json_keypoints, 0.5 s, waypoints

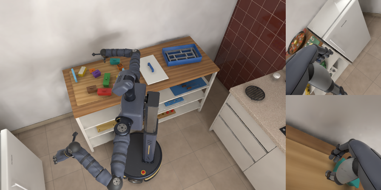R 445 -687 97, 0 -1 -100, 28 -96 1, 28, tips 14 25 125, 23 68 125, 6 68 125, -10 41 64, -22 40 57. L 418 414 243, 0 0 -100, -99 -15 0, 96, tips 15 12 123, 21 -106 124, 4 -106 125, -13 -107 122, -28 -104 102. Base. Camera -132 838 1572, 7 -60 -79, -99 -12 1
{"right": {"points": [445.1, -686.0, 216.7, 438.6, -663.9, 96.5, 452.3, -709.8, 96.9], "thumb": [14.5, 25.3, 124.6], "index": [23.4, 68.3, 125.4], "middle": [6.3, 68.2, 125.1], "ring": [-9.8, 40.6, 63.9], "little": [-21.9, 39.9, 56.5]}, "left": {"points": [417.5, 413.6, 362.6, 360.5, 405.2, 242.4, 475.2, 422.7, 242.7], "thumb": [15.1, 12.0, 123.1], "index": [21.1, -105.7, 124.2], "middle": [4.0, -106.2, 125.3], "ring": [-12.6, -106.9, 121.5], "little": [-28.2, -104.4, 102.2]}, "base": [0.0, 0.0, 0.000]}

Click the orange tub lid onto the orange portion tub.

{"right": {"points": [566.9, -599.5, 205.6, 555.2, -579.4, 85.5, 579.8, -620.5, 85.8], "thumb": [14.7, 25.1, 124.8], "index": [23.3, 68.6, 125.3], "middle": [6.3, 67.8, 125.3], "ring": [-9.8, 40.6, 65.5], "little": [-20.9, 38.6, 60.0]}, "left": {"points": [417.3, 413.7, 362.4, 360.3, 405.2, 242.2, 474.9, 422.7, 242.5]}}
